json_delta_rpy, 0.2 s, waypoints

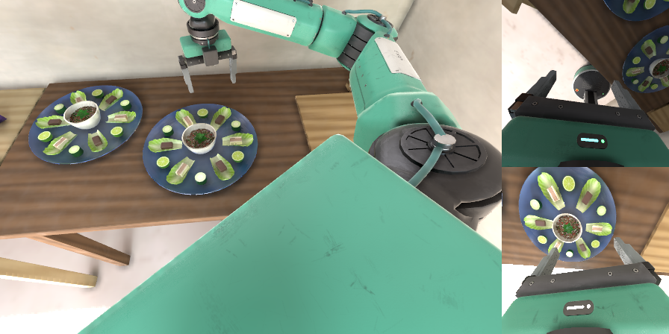R 576 -301 245, 0 1 -100, -33 -94 -1, 110. L 609 202 351, 0 0 -100, 0 -100 0, 110. Head -40 58. Camera 108 -45 643, 40 -34 -85, -64 -77 0

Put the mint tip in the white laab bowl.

{"right": {"position": {"x": -0.5, "y": -4.1, "z": 2.9}, "rotation": {"roll": -0.2, "pitch": 0.1, "yaw": 0.0}}, "left": {"position": {"x": 0.1, "y": 0.4, "z": -0.3}}}
